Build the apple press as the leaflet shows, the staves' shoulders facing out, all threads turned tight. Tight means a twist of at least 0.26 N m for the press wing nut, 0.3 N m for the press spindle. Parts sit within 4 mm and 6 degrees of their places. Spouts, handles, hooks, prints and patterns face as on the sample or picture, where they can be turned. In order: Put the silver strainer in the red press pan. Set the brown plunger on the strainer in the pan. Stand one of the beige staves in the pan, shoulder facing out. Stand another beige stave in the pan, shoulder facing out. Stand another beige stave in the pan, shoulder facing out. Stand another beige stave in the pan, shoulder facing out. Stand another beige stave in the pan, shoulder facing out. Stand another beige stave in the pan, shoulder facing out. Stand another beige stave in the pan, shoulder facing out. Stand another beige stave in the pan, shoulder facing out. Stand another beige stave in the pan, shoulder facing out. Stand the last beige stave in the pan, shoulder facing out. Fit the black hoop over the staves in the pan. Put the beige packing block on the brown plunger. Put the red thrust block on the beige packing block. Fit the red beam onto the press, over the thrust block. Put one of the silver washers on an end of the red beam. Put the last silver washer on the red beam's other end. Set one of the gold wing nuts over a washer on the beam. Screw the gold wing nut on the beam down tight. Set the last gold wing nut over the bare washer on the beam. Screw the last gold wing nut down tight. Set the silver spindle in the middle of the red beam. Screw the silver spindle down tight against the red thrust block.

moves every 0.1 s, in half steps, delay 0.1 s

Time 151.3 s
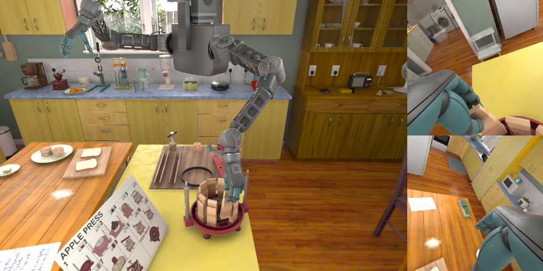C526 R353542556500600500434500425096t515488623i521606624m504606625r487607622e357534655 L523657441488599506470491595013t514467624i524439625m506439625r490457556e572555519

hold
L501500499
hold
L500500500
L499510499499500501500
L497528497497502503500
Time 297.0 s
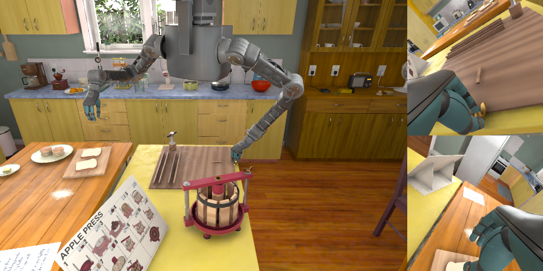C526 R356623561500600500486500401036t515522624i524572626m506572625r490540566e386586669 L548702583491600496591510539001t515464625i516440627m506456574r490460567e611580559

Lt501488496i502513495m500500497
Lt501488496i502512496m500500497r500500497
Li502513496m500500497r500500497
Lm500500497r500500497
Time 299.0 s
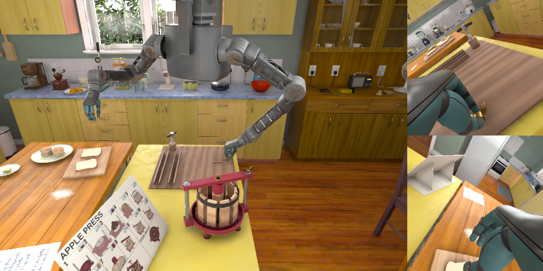C526 R356623561500600500486500401036t515522624i524572626m506572625r490540566e386586669 L537698588489599507598512483000t515463624i516442626m506455564r490458556e610580548

L479502510503536503500
L487506503503520500500
L494508502503508500500
L497508503
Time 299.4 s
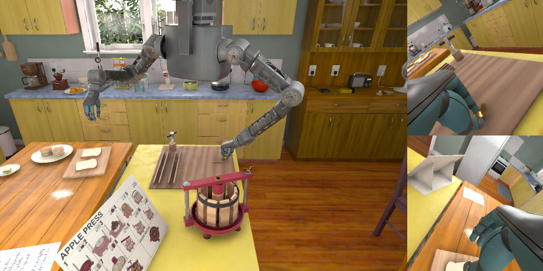C526 R356623560500600500486500401036t515522624i524572626m506572625r490540566e386586669 L533699590490599511591514462000t515463624i516442626m506455564r490458556e605584540

L500504500500500500500
hold
hold
hold
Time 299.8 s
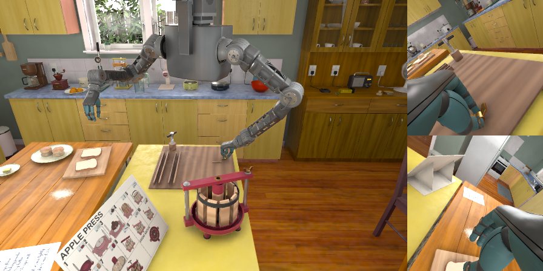C526 R356623561500600500486500401036t515522624i524572626m506572625r490540566e386586669 L533700590489599511591514461000t515463624i516442626m506455564r490458556e604585539

Lt501491497i501509497m500500499r500499500
Lt500497499i500503499
Lt500501500i500499500m500500501r500501500
Lt500503500i500497500m500500501r500501500
Lt500505500i499495500
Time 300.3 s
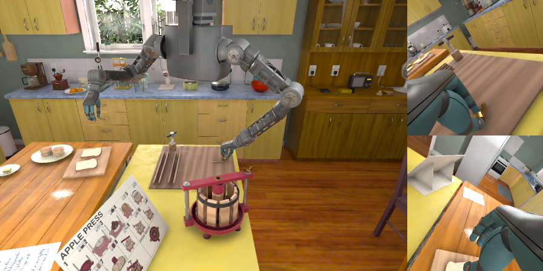C526 R356623561500600500486500401036t515522624i524572626m506572625r490540566e386586669 L533700590489599511591514461002t515465625i516440626m506455564r490458556e604585539

Lt500508500i499492500m500500503r500501504
Lt500506500i499495500m500499504r500502506
Lt500503500m500500505r500501507
Lm500500504r500500506
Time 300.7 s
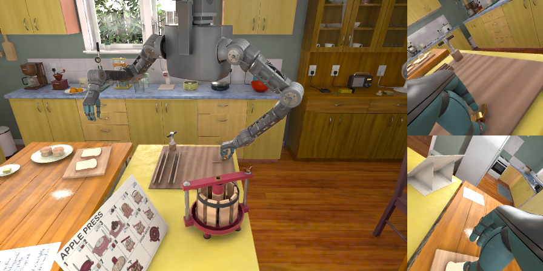C526 R356623561500600500486500401036t515522624i524572626m506572625r490540566e386586669 L533700590489599511591514461013t515472625i515433626m507455567r490460561e604585539

Lm500499503r500500504
Li500501500m500501504
L498492501m500501504
L497484505500504500500
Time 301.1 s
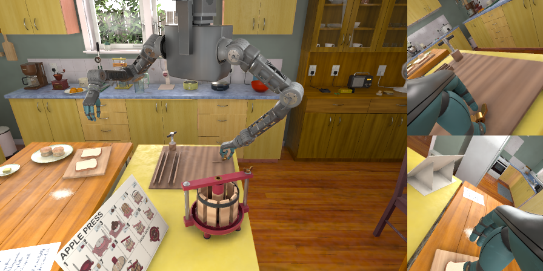C526 R356623561500600500486500401036t515522624i524572626m506572625r490540566e386586669 L533700590489599511591514461013t515473625i515433626m507456572r490460566e604585539

L494478524506510498500
L486478543512520498500
L479488568517532499500
L474498584523544496500e433558452
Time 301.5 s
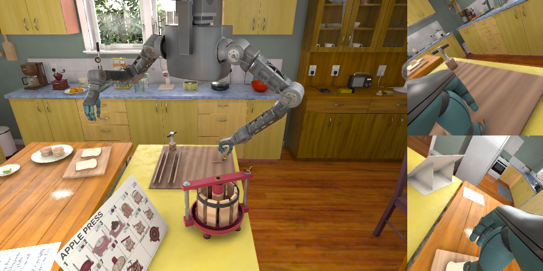C526 R356623561500600500486500401036t515522624i524572626m506572625r490540566e386586669 L531695597492598518586516452012t515473625i515434626m507456574r490460566e604585538

L476504596526560494500
L480502601528574492500e388580466
L486502583525588492500e376578477
L495498562523596493500e363572487
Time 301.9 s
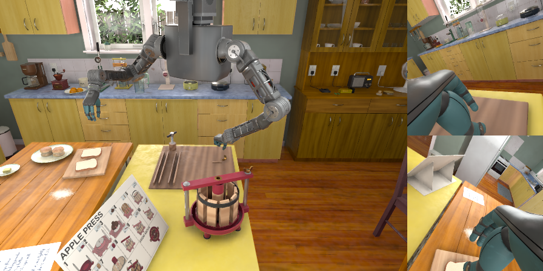C526 R356622560500600500486500401036t515522624i524572626m506572625r490540566e386587669 L527696618509593535557524421012t515473625i515434626m507456574r490460566e586599529

L501498526516598491500e358558489
L504496492511598488500
L501496457502596487500
L496496433496592485500
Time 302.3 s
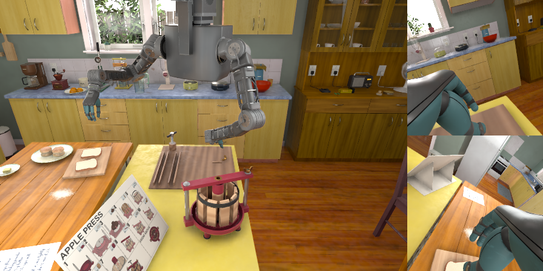C526 R356623561500600500486500401036t515522624i524572626m506572625r490540566e386586669 L529695621538588527494532405012t515473625i515434626m507456574r490460566e557612527

L489500415490584485500
L481502409487574485500e417508526
L481504425488556489500e459510532
L488504452492534491500e483510530
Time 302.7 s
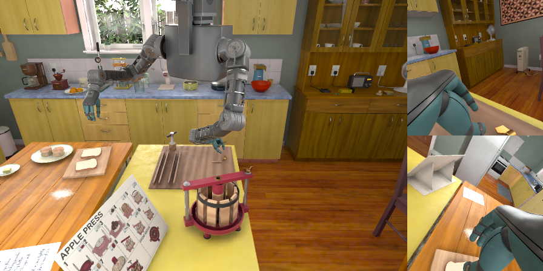C526 R356622560500600500486500401036t515522624i524572626m506572625r490540566e386586669 L527695602552585493445528422012t515473625i515434626m507456574r490460566e534614529

L492504475496516495500e494506518
hold
hold
hold
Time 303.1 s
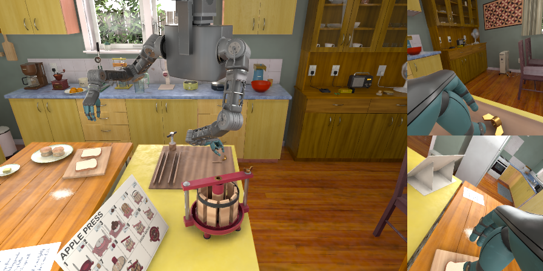C526 R356623561500600500486500401036t515522624i524572626m506572625r490540566e386586669 L526696597554583486437528427012t515473625i515434626m507456574r490460566e532616533

L508504501498504501500
L516508500498506501500
L523516499500506500500e515506511
L523524496500504500500e524510516
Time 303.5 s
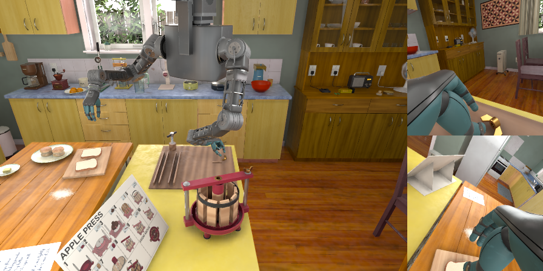C526 R356623561500600500486500401036t515522624i524572626m506572625r490540566e386586669 L528697597553583483435527429012t515473625i515434626m507456574r490460566e532616533

L519520497501504502500e519506513
L510512497
L503506497500500500500
hold
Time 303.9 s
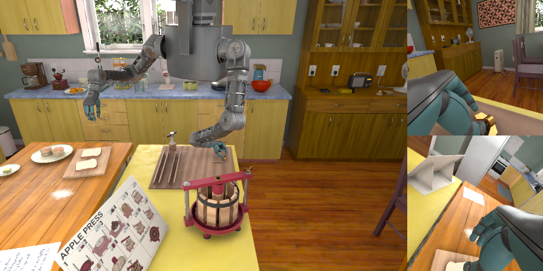C526 R356622561500600500486500401036t515522624i524572626m506572625r490540566e386586669 L531700596552584483433527431011t515471624i515434626m507456574r490460566e535617536

hold
Lt500496500i501507499
hold
Lt499496500i501506500
Lt499496500i500504500
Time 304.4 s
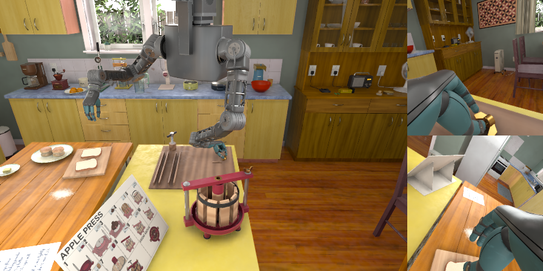C526 R356623561500600500486500401036t515522624i524572626m506572625r490540566e386587669 L531701596552584483433527430005t516468624i516439625m507456574r490460566e535617536

Li500504500
Lt499496500i500505500
Lt500498499i501503499
Lt500494498i501507497m500500498r500500499
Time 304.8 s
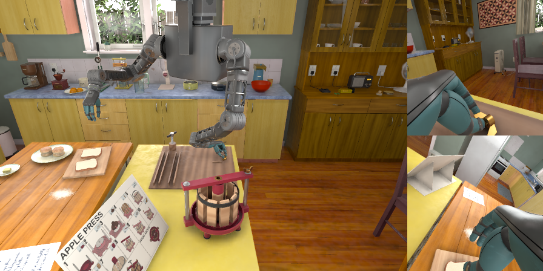C526 R356623561500600500486500401036t515522624i524572626m506572625r490540566e386586669 L531701596552584483434527430001t516465625i516442626m507456574r490460566e535617536

Lt501489496i502511495m500500497r500500497
Lt500492498i501507498m500500497
L500498500t500496499i500503499m500500497r500500497
L500494500m500500497r500500497
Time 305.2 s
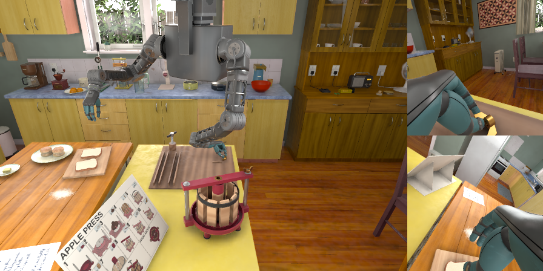C526 R356623561500600500486500401036t515522624i524572626m506572625r490540566e386586669 L531701596552584483434527430000t515465624i516444625m507456571r490460563e535617536

L499486493500498503500m500500497
L495478481502494506500m500500497r500499498
L486468459505484512500
L477458433505474519500
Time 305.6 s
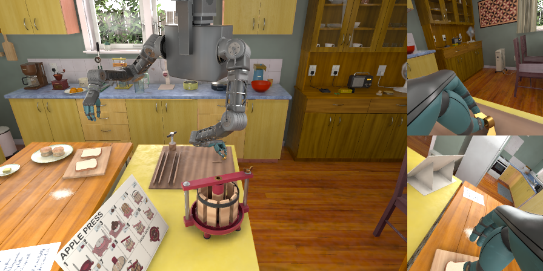C526 R356623561500600500486500401036t515522624i524572626m506572625r490540566e386586669 L531698594551585484434526429001t515465624i516443625m507456568r490459560e538616532

L472452408506466526500t501495499i501505499
L469450395507462530500
L467450392504460533500t501494498i501506498r500499499
L465450391501458533500t501493497i501507497m500500499r500499498
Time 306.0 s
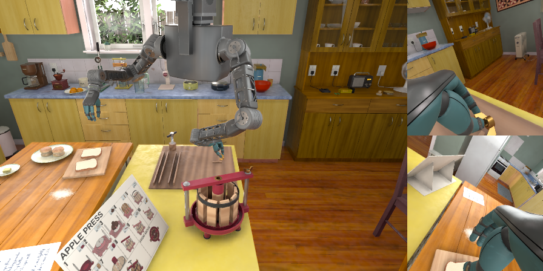C526 R356623560500600500486500401036t515522624i524572626m506572625r490540566e386587669 L524688577536593499448519417001t515465624i516443626m507456567r490459560e554605514

L465450391500458534500t501492497i501508497m500499498r500499498
L467450392496460535500t501491497i501508497m500500497r500499498
L468452394493460535500t502489497i502509497m500500497
L464452392491458533500
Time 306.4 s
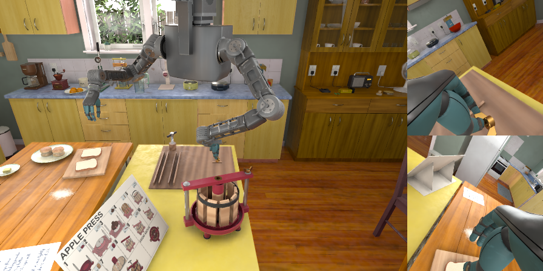C526 R356623560500600500486500401036t515522624i524572626m506572625r490540566e386587669 L516678554511599506473508404000t515465624i516444625m507455565r490457557e574588505

L464452392490458532500r500500499
L465452396486460530500t501490497i501510496
L465452396483460530500
L464452395480460530500e542446506
